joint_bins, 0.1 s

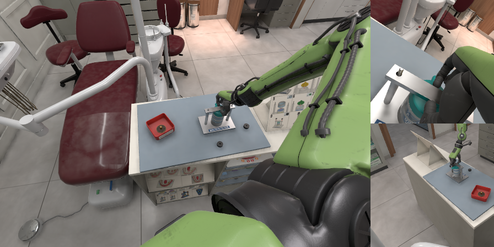R joints -55 113 106 -22 131, 457 -436 123, 4 10 -99, 96 -29 1, 13, tips 17 27 107, 17 66 108, 6 45 63, -11 42 56. Torso joints 757. Base. Camera 113 -38 703, 50 -30 -81, -52 -86 0

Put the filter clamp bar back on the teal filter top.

128 128 128 128 128 53 127 127 128 127 129 128 128 127 132 128 128 131 128 128 128 128
